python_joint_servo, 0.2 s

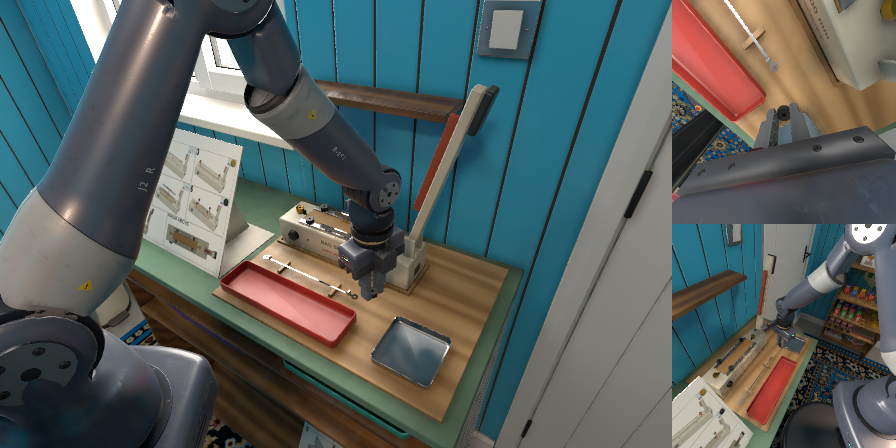R joints 52 48 93 0 38 -89, 332 -343 84, 0 0 -100, 61 -80 0, 19. Torso joints 584. Base. Camera -168 -311 600, 81 4 -59, 1 -100 -6
arm.servo_j([0.903, 0.841, 1.631, 0.006, 0.666, -1.558])
arm.gripper.move(0.019)
torso.move(0.584)
base.move(0.000, 0.000, 0.000)

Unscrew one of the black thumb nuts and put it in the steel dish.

arm.servo_j([0.995, 0.871, 1.620, 0.004, 0.646, -1.196])
arm.gripper.move(0.015)
